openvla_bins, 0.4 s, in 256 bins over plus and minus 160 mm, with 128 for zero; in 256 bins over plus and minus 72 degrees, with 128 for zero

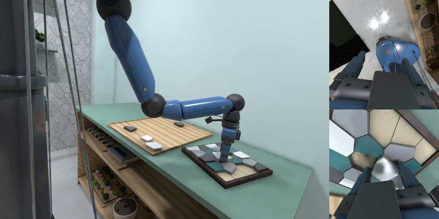R 252 190 723, -11 97 23, -32 18 -93, 73. L -675 45 880, -11 97 23, 99 9 8, 94. Base. Camera 1133, 11 -97 -23

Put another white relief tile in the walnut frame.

128 132 129 128 128 128 175 128 128 128 128 128 128 255 128 128 128
